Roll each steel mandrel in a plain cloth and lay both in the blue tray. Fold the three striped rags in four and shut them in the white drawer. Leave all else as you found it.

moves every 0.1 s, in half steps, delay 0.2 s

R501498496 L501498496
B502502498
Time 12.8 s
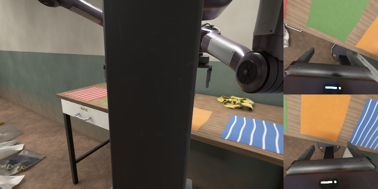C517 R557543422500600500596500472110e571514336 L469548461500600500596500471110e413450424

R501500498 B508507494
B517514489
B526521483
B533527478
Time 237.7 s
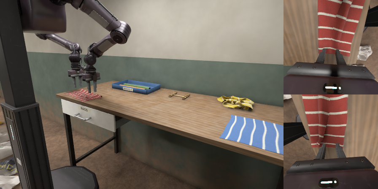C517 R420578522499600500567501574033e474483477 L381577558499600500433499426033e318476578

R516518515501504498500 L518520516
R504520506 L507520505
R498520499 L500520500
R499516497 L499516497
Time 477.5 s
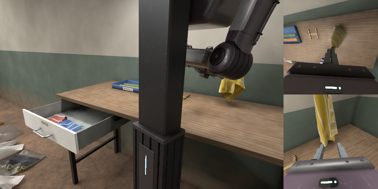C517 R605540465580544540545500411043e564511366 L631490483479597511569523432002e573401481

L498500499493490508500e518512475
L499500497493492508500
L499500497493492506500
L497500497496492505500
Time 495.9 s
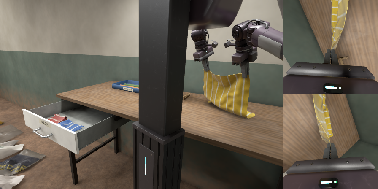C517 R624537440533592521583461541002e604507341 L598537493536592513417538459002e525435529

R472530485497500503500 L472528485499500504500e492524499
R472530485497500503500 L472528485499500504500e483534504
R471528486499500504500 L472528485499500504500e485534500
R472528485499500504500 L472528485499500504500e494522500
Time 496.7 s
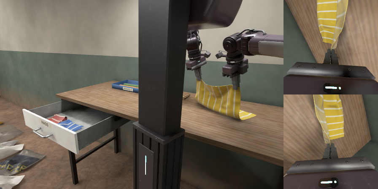C517 R612550435529594518585466541002e613502337 L586550487531594512416533458002e521446529

R480518490 L482518491499500502500
R488512493499500502500 L488512493
R493506495
L497500497
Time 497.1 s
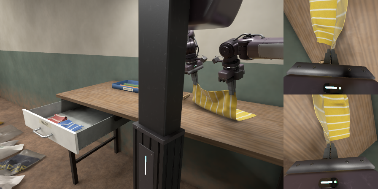C517 R608555432527595517585468542002e616501336 L581555485530595511415531458002e519450529

hold
hold
hold
hold
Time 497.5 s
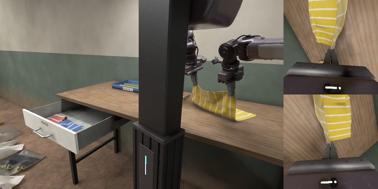C517 R607555432527595517585469542002e615501336 L581555484530595511415531458002e518450529

hold
R494496498 L497496497
R491492496 L493490495499500502500
R488486493499500502500 L488484493
R483480489 L484480492499500502500
R478478489499498504500 L480478490499500504500
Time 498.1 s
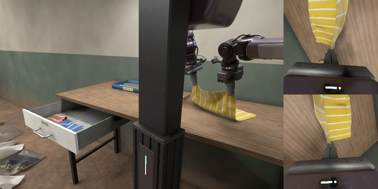C517 R606555432527595517585469542002e616501336 L581555484529595510414531458002e518450529

R478478489 L478478489
R477480487499500502500 L479480487499500504500
R475484486499500502500 L477484487
R474490485499500504500 L475490486499500504500
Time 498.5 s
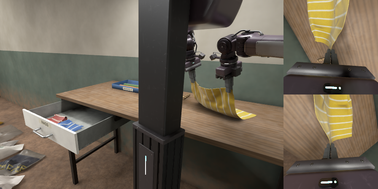C517 R602550430524596516586471543002e612501334 L576550482527596509414529458002e515447529

R472494485499500504500 L472494485
R470498484 L470496484499500504500
R468500483499500502500 L468498483
R472500485499500504500 L470500484499500502500e477512498
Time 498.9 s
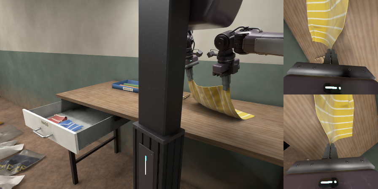C517 R596548427522596515586474543002e612501334 L571548479525596508413526457002e512447529

R474500485 L474500485499500502500e478514496
R478500489499500502500 L480500490499500502500
R486500492 L488500491
L493500495
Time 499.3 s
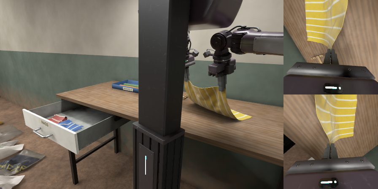C517 R590548424521597514587475543002e614500334 L565548476523597508413524457002e508449529

hold
hold
L501498498
hold
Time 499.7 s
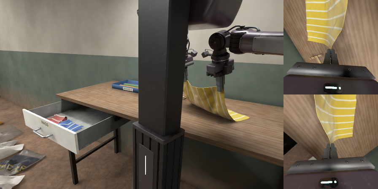C517 R589548424520597514587476543002e614500334 L564548476523597507413524457002e507450529

hold
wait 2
R503500499 L502500501
R508502501499500502500 L507502503499500502500
R514506503497500503500 L517504507499500504500
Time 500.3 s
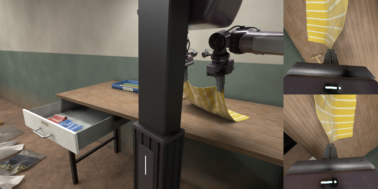C517 R590548424520597514587475543002e614500334 L564548476523597507413524457002e508449529

R522508504497502503500 L525506508500502504500
R528508507499502504500 L528508511500502504500
R530508505499502504500 L530510512500502504500
R528508505497502503500 L530510512499502504500
